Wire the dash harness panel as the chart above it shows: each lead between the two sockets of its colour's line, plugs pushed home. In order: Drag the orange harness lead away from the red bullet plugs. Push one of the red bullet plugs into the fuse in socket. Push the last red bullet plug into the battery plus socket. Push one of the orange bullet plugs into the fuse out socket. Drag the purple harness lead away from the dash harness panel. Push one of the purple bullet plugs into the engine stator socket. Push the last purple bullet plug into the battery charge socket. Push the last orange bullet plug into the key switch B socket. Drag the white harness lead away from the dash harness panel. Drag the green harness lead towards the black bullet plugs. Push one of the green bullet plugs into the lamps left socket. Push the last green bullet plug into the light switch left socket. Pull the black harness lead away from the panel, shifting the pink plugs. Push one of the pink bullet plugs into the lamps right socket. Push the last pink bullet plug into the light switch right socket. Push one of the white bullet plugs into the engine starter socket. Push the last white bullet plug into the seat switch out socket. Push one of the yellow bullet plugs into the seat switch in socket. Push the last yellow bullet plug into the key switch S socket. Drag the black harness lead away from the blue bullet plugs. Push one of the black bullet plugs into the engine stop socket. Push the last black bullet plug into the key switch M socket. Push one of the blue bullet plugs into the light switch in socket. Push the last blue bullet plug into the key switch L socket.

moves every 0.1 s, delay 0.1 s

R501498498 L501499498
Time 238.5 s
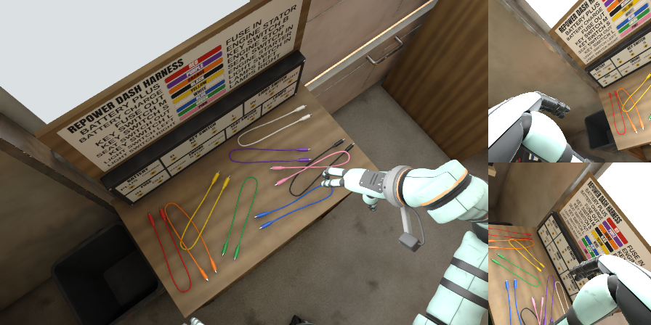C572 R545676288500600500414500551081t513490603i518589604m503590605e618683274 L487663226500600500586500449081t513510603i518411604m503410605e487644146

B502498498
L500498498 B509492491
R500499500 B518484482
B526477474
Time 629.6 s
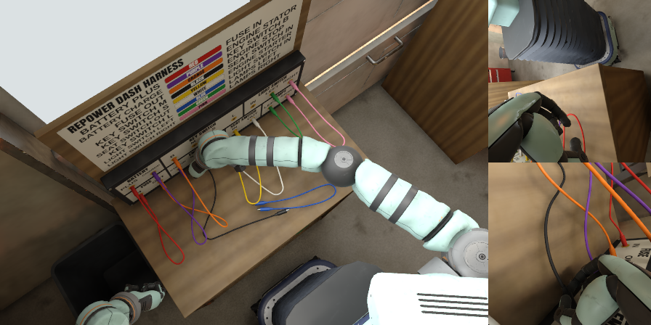C572 R467760330506585552426539445001t515529590i515548591m505538552e551700309 L438732247462580547409458498011t514477590i514444591m505464563e446674159

Rt500509496i502491495
R502499501t500510495i502489494
Rt500512494i503488493
Rt500514493i502487492
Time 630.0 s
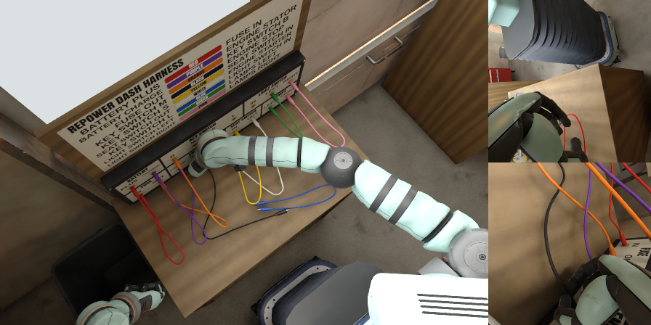C572 R467760331506585552426539445001t516529590i517547591m505538552e550700308 L438732247462580547409458498011t514477590i514444591m505464563e446674159

Rt501515491i502486490
Rt501516491i503485489
hold
R501497502
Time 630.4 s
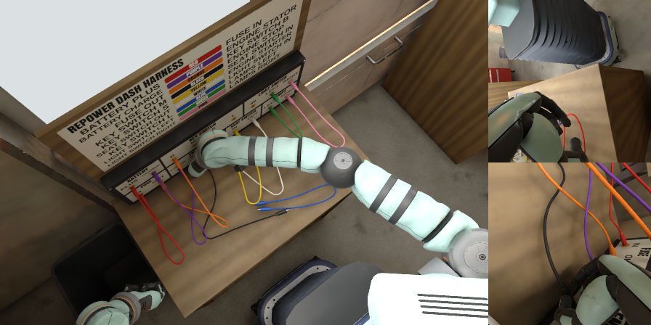C572 R467760331506585552426539445001t515529590i515547592m505538552e550700308 L438732247462580547409458498011t514477590i514444591m505464563e446674159

R500496503
R500496504
R500497505
R500498505
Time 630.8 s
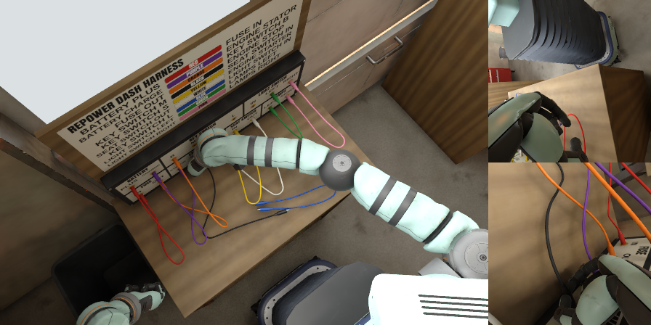C572 R466759331506585552426539445001t515530590i517547591m505538552e549700307 L438732247462580547409458498011t514477590i514444591m505464563e446674159

R500498506
R499498507
R499498507
R500497505
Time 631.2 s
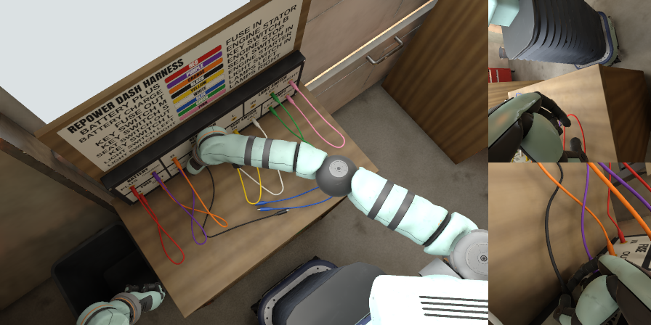C572 R465759333506585552427539444001t516530589i517547591m505538552e547700304 L438732247462580547409458498011t514477590i514444591m505464563e446674159

hold
hold
hold
R503496502t500508496i501492495
R505497500t499500500i500499500
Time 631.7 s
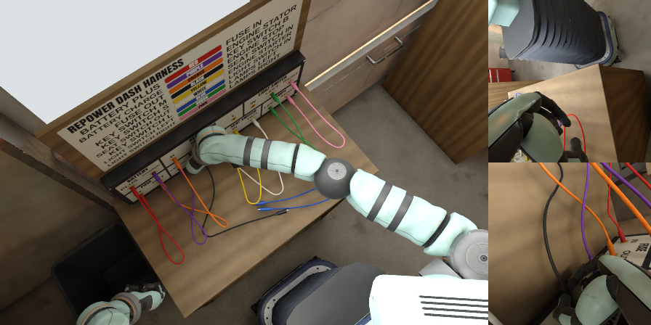C572 R465759333506585552427539444001t517530590i517547591m505538552e546700302 L438732247462580547409458498011t514477590i514444591m505464563e446674159

R504497499t500499500i500501500
R504497499t500498500i499501500
R504495498t500498500i499502500
R504493495t500497500i500502499
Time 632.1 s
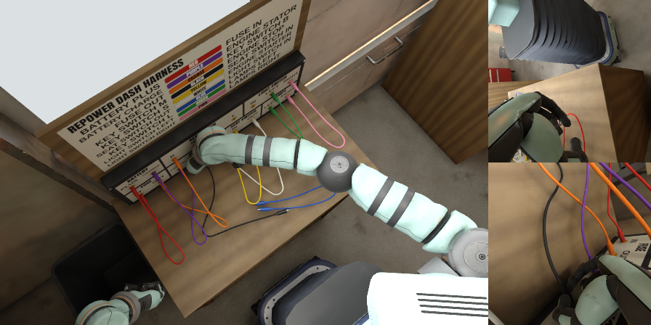C572 R466759333506585552426539445003t517528590i517549592m505538552e548700306 L437732248462580547409458498011t514477590i514444591m505464563e446674159

R505489491500500501500t499492501i499510499m500499504
R506484487500499502500t498487501i498515499m500498506
R509479482500499504500t497484503i497518500m500500506e517483520
R513475478501499507500t497484507i497517507m500500505
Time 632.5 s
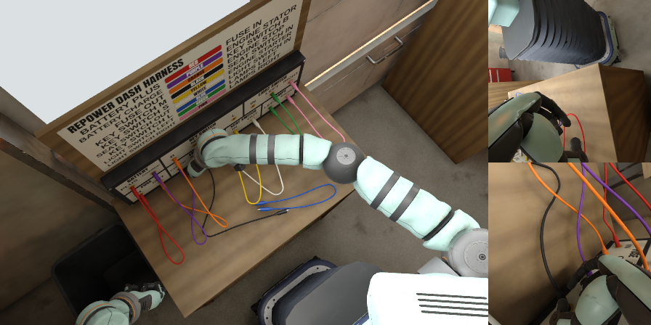C572 R467755329505585552426538444014t516521591i516558591m505537555e552697311 L438732247462580547409458498011t514477590i514444591m505464563e446674159

R517475477501499511500t498485511i498517513m500500505
R521478477501499515500t499486511i499510512
R524481478501502516500t500491507
R526485478501505516500i500501502
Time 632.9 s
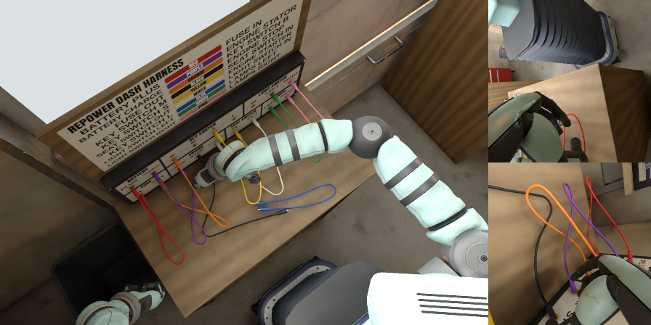C572 R472746321493584554422529444041t513504600i513579602m505537561e565688323 L438732247462580547409458498011t514477590i514444591m505464563e446674159

R526489478501508515500t500499501
R525492479500511513500
R524494480500514511500
R525495481500517509500
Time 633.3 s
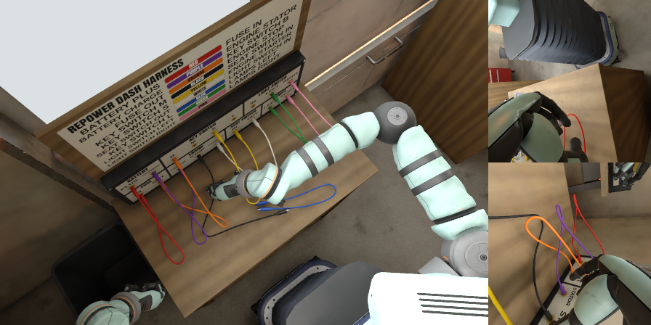C572 R483740310478578558411509455049t513498605i513581605m505537562e577688329 L438732247462580547409458498011t514477590i514444591m505464563e446674159

R525496481500519508500
R524498481500521507500
R523499482500522505500
R522499484499522503500
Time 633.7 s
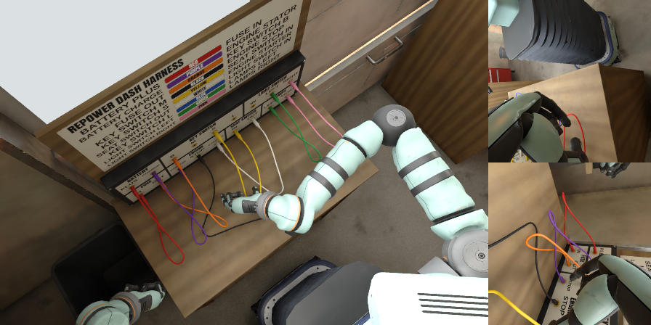C572 R494739302485576563402496481049t513498605i513581605m505537562e577693329 L438732247462580547409458498011t514477590i514444591m505464563e446674159

R520499485499522501500
R519499486499522500500
R517499488499520499500e477496486
R516500489499519498500e477486486
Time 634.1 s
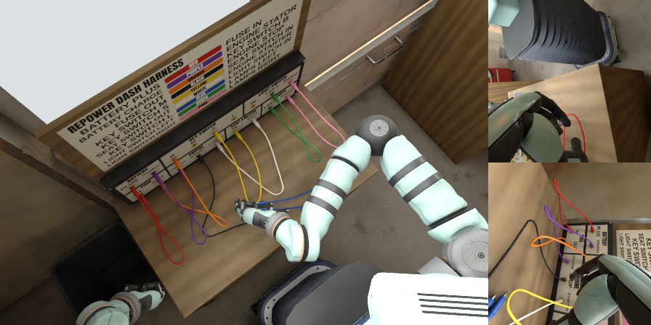C572 R503739296503577563401492514049t513498605i513581605m505537562e569697325 L438732247462580547409458498011t514477590i514444591m505464563e446674159

R515502490498520498500e476474484
R515502490497521497500e474459480
R517504490496524495500e475456476
R518507491494528494500e477460472
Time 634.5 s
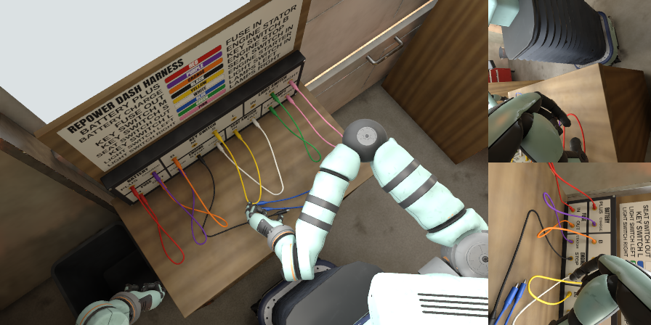C572 R510740291522579557409495542049t513498605i513581605m505537562e559685318 L438732247462580547409458498011t514477590i514444591m505464563e446674159

R517512492493529493500e482473476
R515518494492528492500
R511523497492521493500
R507526498494513495500
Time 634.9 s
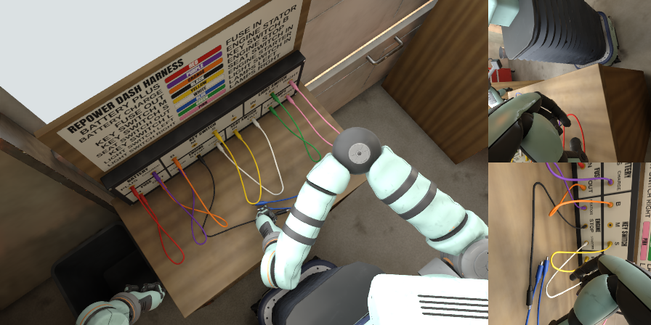C572 R518746287549580535434508575049t513498605i513581605m505537562e551674308 L438732247462580547409458498011t514477590i514444591m505464563e446674159

R504521499497507497500
R503513500e499516502
R502505499
hold
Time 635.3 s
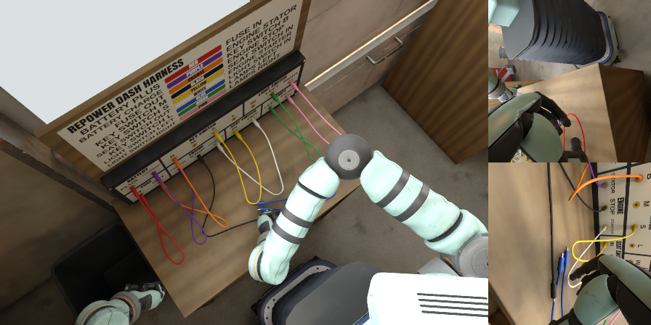C572 R519756286557578524445515582049t513498605i513581605m505537562e549680307 L438732247462580547409458498011t514477590i514444591m505464563e446674159

R501498500
hold
R501500500
R499504500499500500500
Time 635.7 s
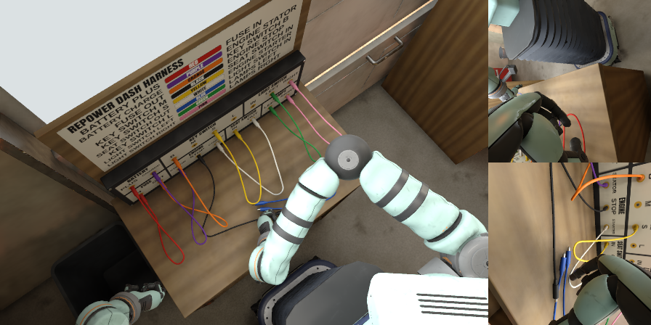C572 R520756286557579524445515582049t513498605i513581605m505537562e549681308 L438732247462580547409458498011t514477590i514444591m505464563e446674159

R498509500
R499513500
R500514500
R501511500
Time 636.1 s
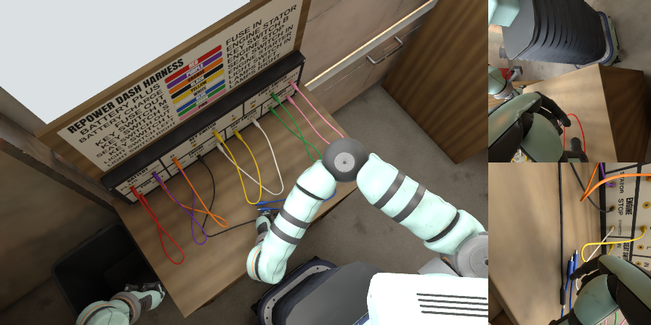C572 R518761286557579523445516582049t513498605i513581605m505537562e548685307 L438732247462580547409458498011t514477590i514444591m505464563e446674159

R503507499
R505502497
R508500494
R510500492
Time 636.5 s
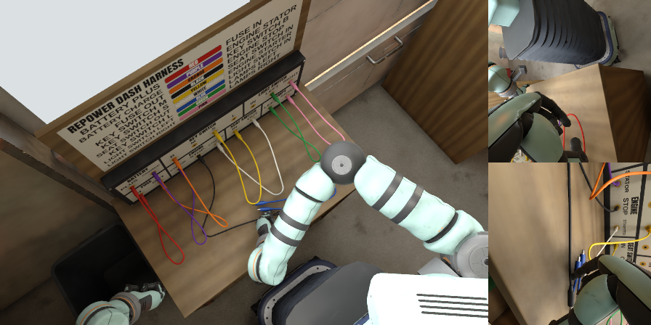C572 R519764286557579523445516582050t513498605i512583605m505537562e548688307 L438732247462580547409458498011t514477590i514444591m505464563e446674159

R511500491i502497501e499501499
R511499491e500502500
R509499493e500500500
R505497497i503496502
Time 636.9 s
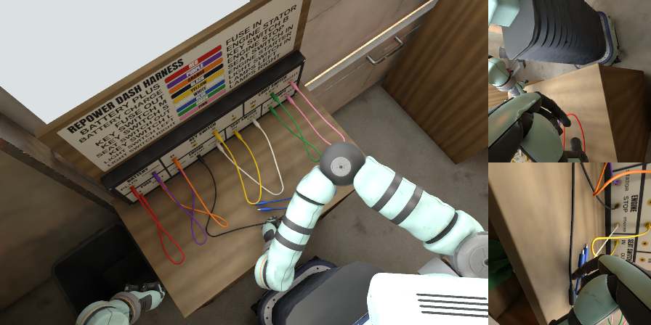C572 R523764282557579524445515582050t513498605i512584605m505537562e547687306 L438732247462580547409458498011t514477590i514444591m505464563e446674159

R501493501i503496502
R499485502i502496501
R499478502i499500500
R500484501
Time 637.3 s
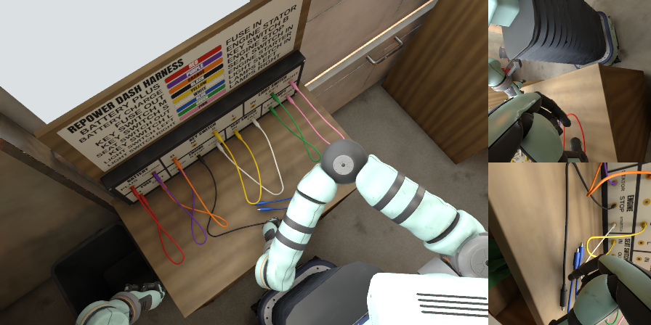C572 R523760283557579523445516582048t513498605i514579606m505537562e547684306 L438732247462580547409458498011t514477590i514444591m505464563e446674159

Ri499502499
Ri499501499
hold
hold
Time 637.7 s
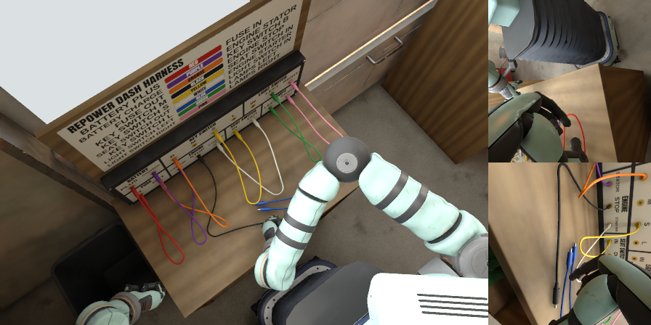C572 R523757283557579523445516582049t513497605i513581605m505537562e548680306 L438732247462580547409458498011t514477590i514444591m505464563e446674159

hold
Rt500503497i500495494
R502499501501501501500t500508492i500489487
R502499503501503501500t499511487i500489487
R503500504502504501500t500510488i501491491
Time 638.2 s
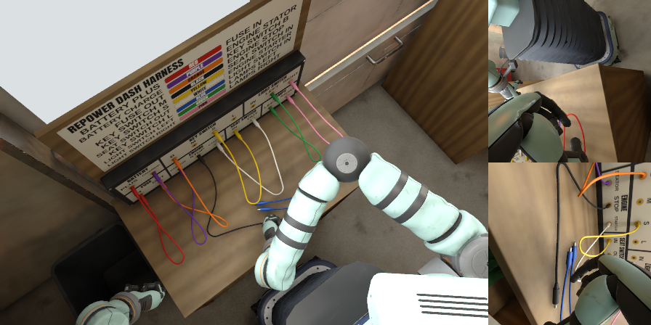C572 R523758283557579523446515583038t513504601i513572597m505537562e548680306 L438732247462580547409458498011t514477590i514444591m505464563e446674159

R504501505503506502500t500509492i501490497
R504501506503507503500t501509497i501490499
R504501506503507502500t501511499i501492500e500501500
R504501506503507502500t501509500i501495500e500502500
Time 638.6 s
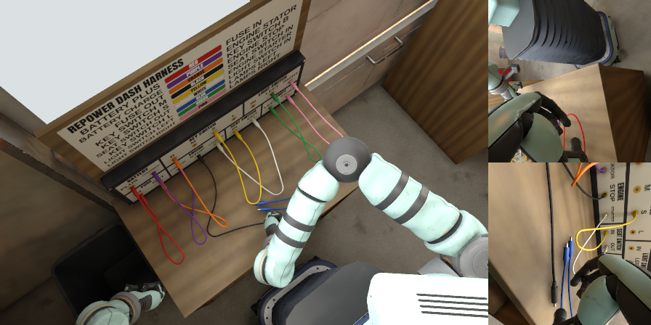C572 R524758285557580521452511587023t513514591i514562592m505537562e548679306 L438732247462580547409458498011t514477590i514444591m505464563e446674159

R504502507504507502500t500501500i500499500e499501499
R504502507504507502500i500497499m500500499
R504501506503507501500i500498500m500499500
R504500506503507501500t500503500
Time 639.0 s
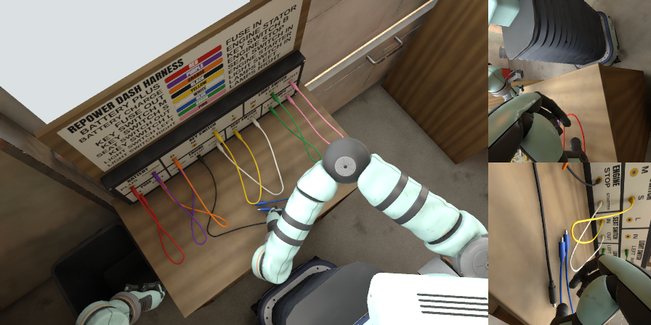C572 R525760289557580519463504593016t514519591i514557591m505537562e547679305 L438732247462580547409458498011t514477590i514444591m505464563e446674159

R504500505503506501500m500500501
R504500504502504501500t500501500i500499500
R502500502502502501500t501503499i501496499m500500499
R502500501501502500500t500500499i500499500m500501500
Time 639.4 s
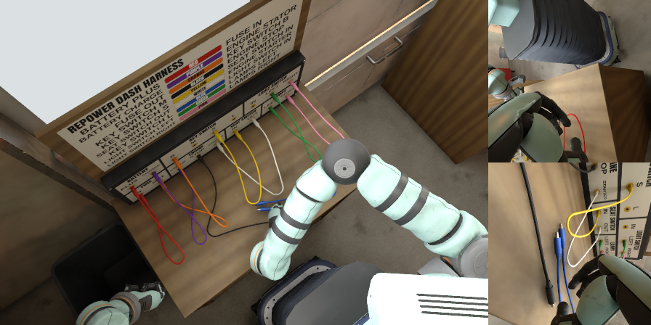C572 R526761291557580517470501596012t514521591i514556592m505536562e547678304 L438732247462580547409458498011t514477590i514444591m505464563e446674159

Rt500503499i500498499m500500499
Rt500501500i499502500m500500501
R501498500
hold
R501499500
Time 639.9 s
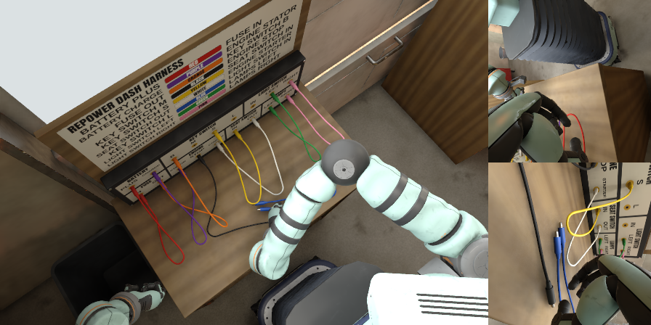C572 R526761291558580517472500596010t514523590i515555591m505536562e547678304 L438732247462580547409458498011t514477590i514444591m505464563e446674159

R501503501502503501500
R501508501503507501500
R501511501501506501500
R501511501500504501500
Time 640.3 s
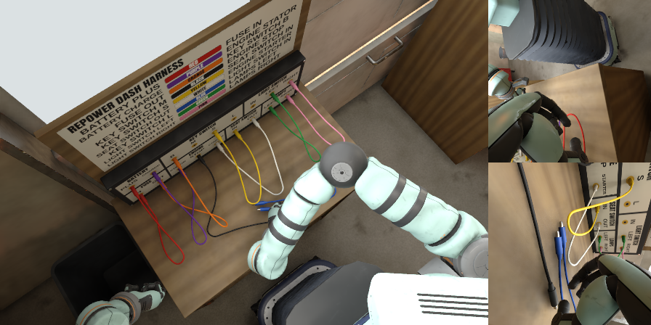C572 R526763291558580516477498597010t514523590i514556591m505536563e545679302 L438732247462580547409458498011t514477590i514444591m505464563e446674159

R502509501e500513502
R502506500
R501504500500500500500
R501502499
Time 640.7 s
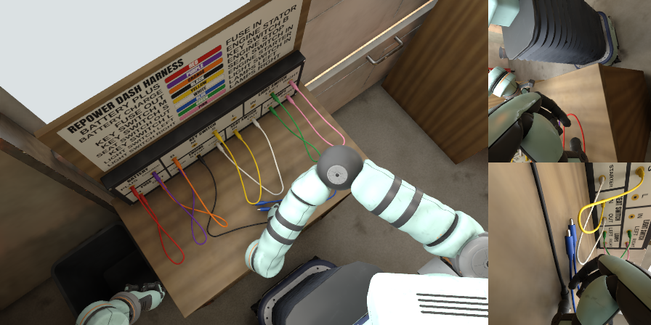C572 R526767292558580514480498598010t514523590i514556591m505536563e545684303 L438732247462580547409458498011t514477590i514444591m505464563e446674159

R501501499
hold
R502500500t501499501i500500501
hold
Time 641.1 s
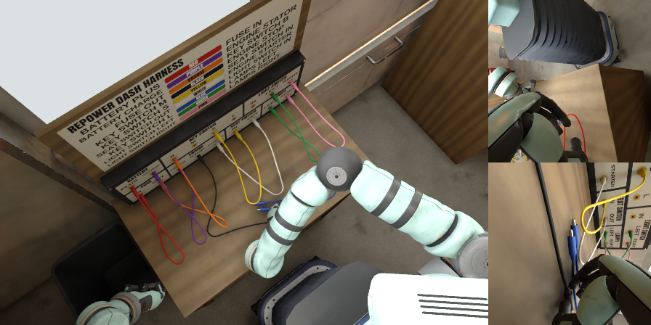C572 R526768291558580514480497598010t513524590i514556591m505536563e545684303 L438732247462580547409458498011t514477590i514444591m505464563e446674159

Rt501502501i500498501
R502500500501500500500t501504501i500495501
R502500500502500500500
R502501499502500500500i501495500
R502501499502500500500t501502500i501494500
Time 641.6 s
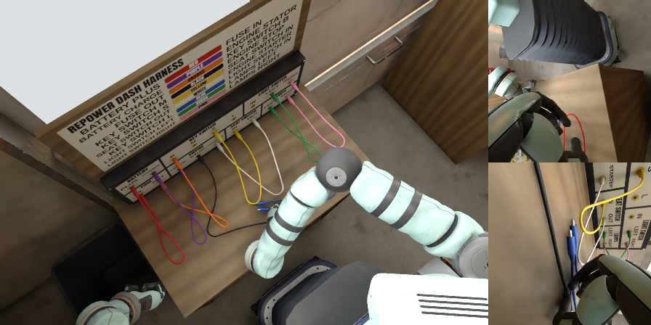C572 R526768292558580515480496598007t514526590i515554592m505536563e545684302 L438732247462580547409458498011t514477590i514444591m505464563e446674159

R502501499502500501500
R502501499502500501500t501497500i501495500
Rt501496500i501494499
hold
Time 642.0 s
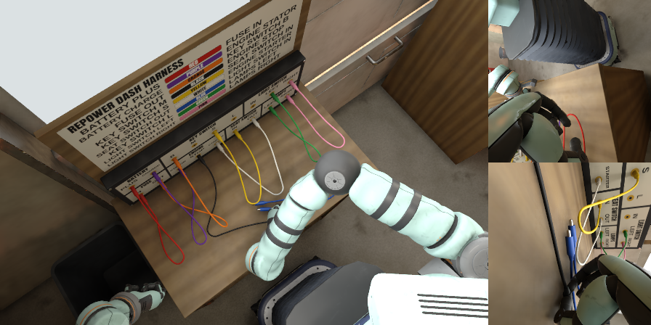C572 R526768292557580518480492598003t514528590i515550592m505536563e544683300 L438732247462580547409458498011t514477590i514444591m505464563e446674159

hold
Ri500495500
R502501499
Rt501500500i500499499
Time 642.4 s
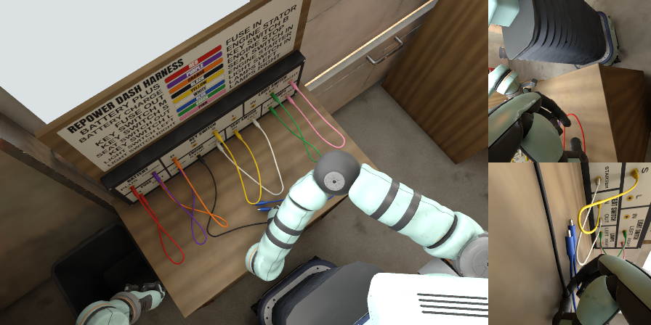C572 R526768292557580518481492598004t514525590i515547591m505536563e543683300 L438732247462580547409458498011t514477590i514444591m505464563e446674159

Rt501504499i501497498m500500498
Rt501506498i501495497m500500497
Rt501506498
Rt501506498i501494497m500500497
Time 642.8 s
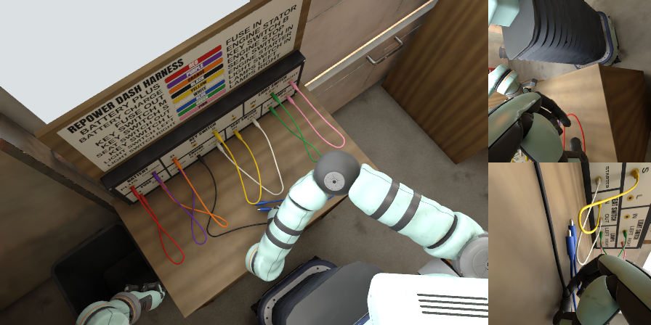C572 R526768292557580518481492598003t514526589i516546591m505536561e543683300 L438732247462580547409458498011t514477590i514444591m505464563e446674159

Ri501493497m500500497
hold
hold
R502496500t502510496i502489494m500500497
R502490500500499499500t503516492i504484490
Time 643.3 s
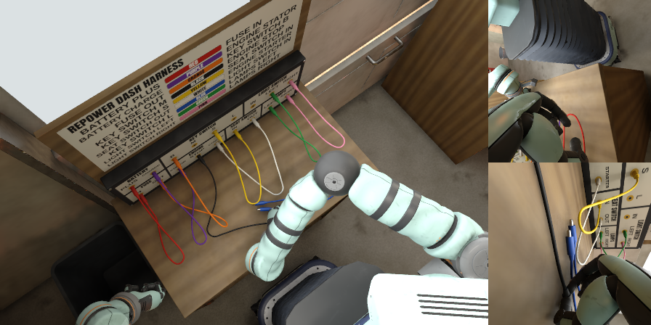C572 R526768292557580518480492598002t514527590i516546591m506537557e543683300 L438732247462580547409458498011t514477590i514444591m505464563e446674159

R501479500499497499500t502514493i503486491
R501468501498495498500t502511495i502489494m500500498e506477504
R501458502497490496500t501509496i502491495e511471508
R501452503495484494500t501511495i502489494m500501498e515462507
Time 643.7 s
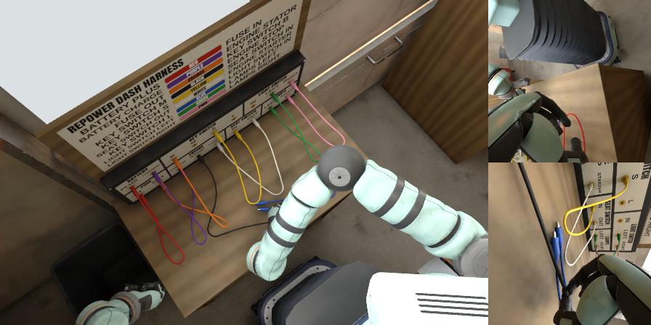C572 R526760292558579519476494597002t514527590i516545592m506537555e545676301 L438732247462580547409458498011t514477590i514444591m505464563e446674159

R501453503494480492500t502513494i503488492e518466509
R502457502494477491500t502515493i503486491e521477515
R503466501493476490500t502516491i503485489e522489521
R503474501492475490500t503518490i504484488e522500523
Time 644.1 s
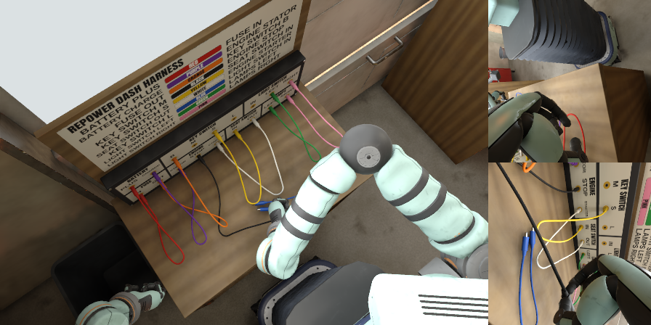C572 R526740293559575530449506586002t514527590i516545592m506538553e553662306 L438732247462580547409458498011t514477590i514444591m505464563e446673159

R500482502492475491500e521511525
R496489504492476492500
R489494506492477493500
R482498510493478495500t502518490i504483487
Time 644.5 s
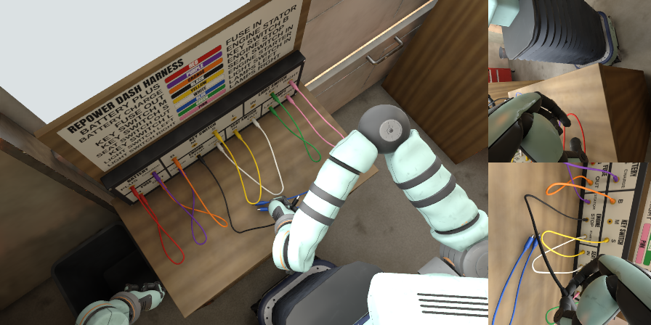C572 R526732294556572541425522562001t514527590i516545592m506538553e563665317 L438732247462580547409458498011t514477590i514444591m505464563e446674159

R477500514494480497500e512545518
R474501515495482498500e509548513
R474501515496483499500e506546507
R475501515497484499500e504543503
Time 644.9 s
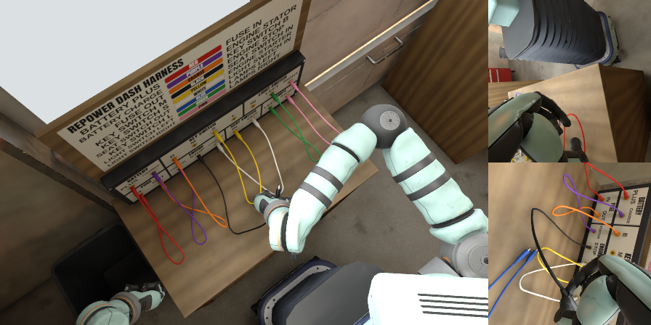C572 R515731300545574551411534529001t514528590i516545592m506538553e568682324 L438732247462580547409458498011t514477590i514444591m505464563e446674159

R476502514498485500500
R476503513498485501500
R477503512498485501500
R477503512498485501500
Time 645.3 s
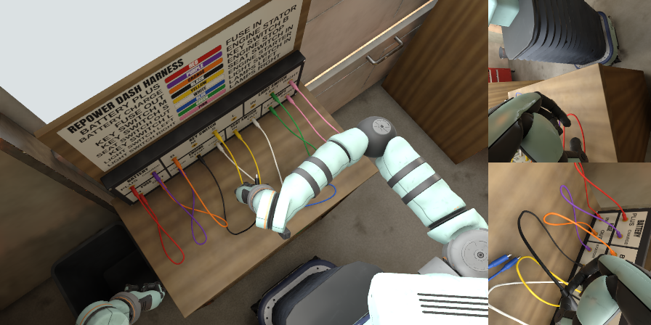C572 R504732306535575556407536509001t514528590i516545592m506538553e569698324 L438732247462580547409458498011t514477590i514444591m505464563e446674159

R477503511498484501500
R477504511498483501500
R477505511498483502500
R478506512498482502500
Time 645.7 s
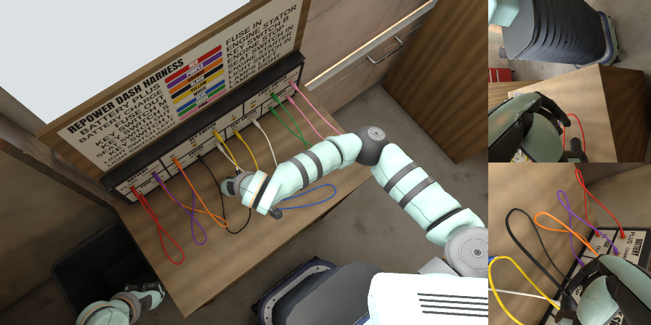C572 R492734313519578560408536483001t513528590i516545592m506538553e568706322 L438732247462580547409458498011t514477590i514444591m505464563e446674159

R477505512498482502500
R476506513498482502500
R477506515499484502500
R477504517499486502500
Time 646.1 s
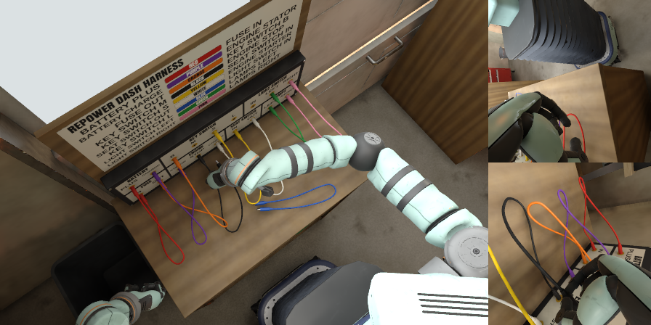C572 R480737319502580560416534458000t513528590i516545592m506538553e567710320 L438732247462580547409458498011t514477590i514444591m505464563e446674159

R480502516499489502500
R484501514499493502500
R490500511
R495499506
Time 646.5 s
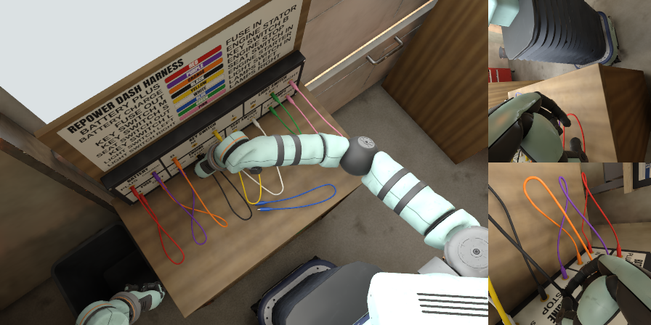C572 R471739326491580559423532444000t513528590i516545592m506538553e563709317 L438732247462580547409458498011t514477590i514444591m505464563e446674159

R498498502t505516492i504484488
Rt504511495i503487492
Rt504508497i502490494
hold
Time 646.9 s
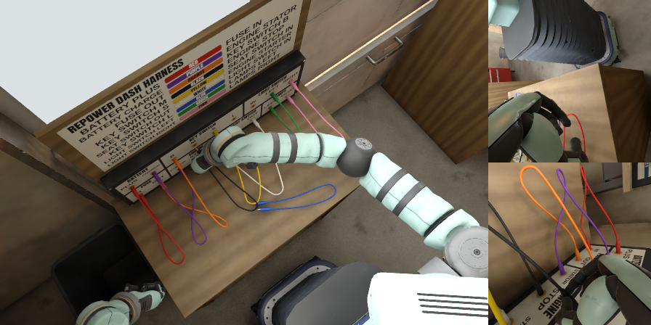C572 R469739328490580558423531444001t513528590i516545592m506538553e561709317 L438732247462580547409458498011t514477590i514444591m505464563e446674159

R502499500
hold
hold
hold
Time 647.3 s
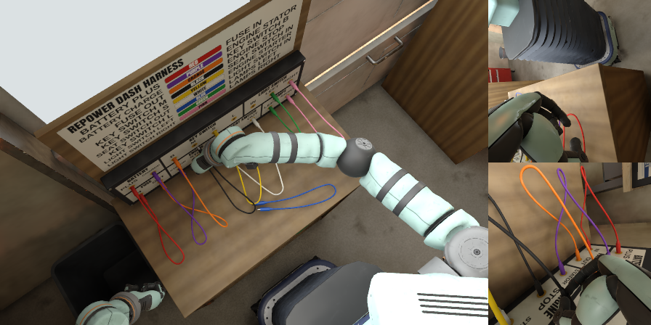C572 R469739328490580559423531444002t515527591i516545593m506538553e561709317 L438732247462580547409458498011t514477590i514444591m505464563e446674159

hold
hold
hold
R500497500496501497500
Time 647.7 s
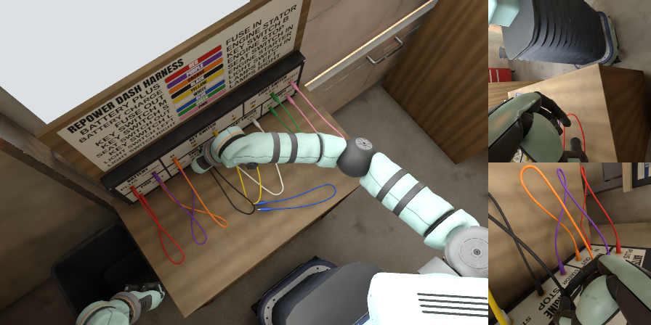C572 R469739328490580559423531444002t515527591i516545593m506538553e561709317 L438732247462580547409458498011t514477590i514444591m505464563e446674159

R498496500492502494500
R497496500491503493500
R497496500491503494500t501511495i503489493
R498496500494502497500i502490493
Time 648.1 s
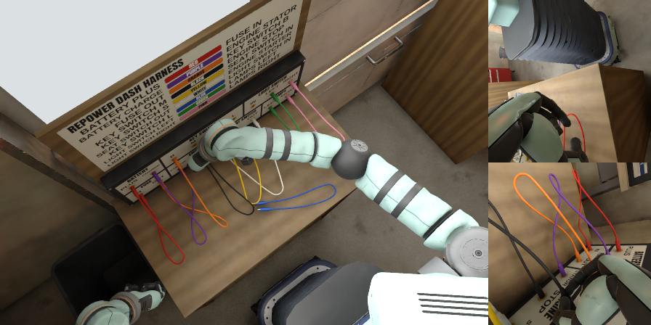C572 R468739328498586551424531443002t515527591i516545593m506538553e556705314 L438732247462580547409458498011t514477590i514444591m505464563e446674159

R500497501t501512494i503488492
R501498503t501511495i503489493
R501498503t501509496i502491494
R500498502
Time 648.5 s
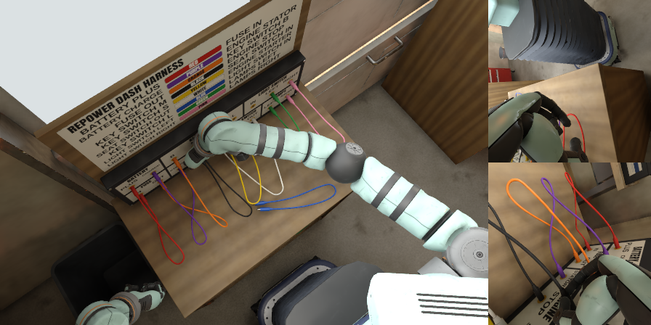C572 R467738329501589546424531443002t515527591i516545593m506538553e553702311 L438732247462580547409458498011t514477590i514444591m505464563e446674159

R499498502
Rt500510496i502490493
Rt501512495i503488492
Rt501514493i503487490
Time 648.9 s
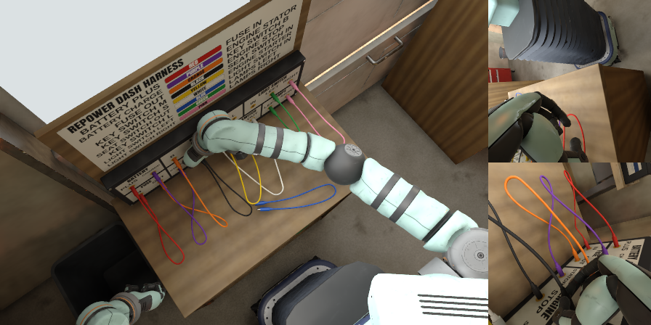C572 R466738330501589546424530443002t516527591i516545593m506538553e552701310 L438732247462580547409458498011t514477590i514444591m505464563e446674159

Rt501516492i503485489
Rt501517491i504484488
Rt501519489i504483486
hold
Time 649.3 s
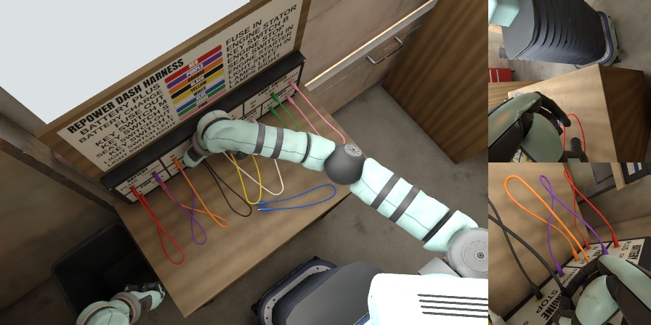C572 R466738330501589546424530443002t516527591i516545592m506538553e552701310 L438732247462580547409458498011t514477590i514444591m505464563e446674159

hold
R502499503
R501499504
R501498505
